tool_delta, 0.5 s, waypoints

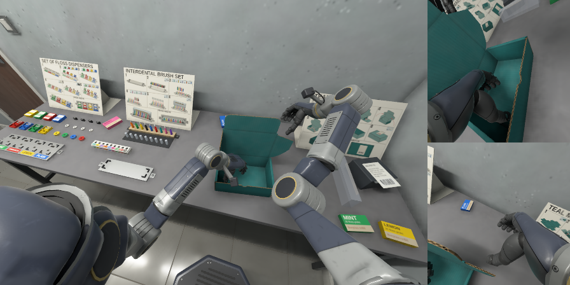R 297 443 498, -38 93 3, 12 2 99, 75, tips 15 2 124, 21 92 125, 4 92 125, -12 92 122, -28 92 108. L 87 612 357, 0 100 0, -84 0 -54, 71, tips 15 -4 125, 21 -90 125, 4 -90 126, -13 -91 121, -27 -92 108. Base. Camera 661, 0 74 67, 100 0 0

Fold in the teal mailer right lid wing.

R466500585510506504499t500500500i500501500m500500500r500500500l500502499 L500500500500500500499t500500500i500500500m500500500r500500500l499499500
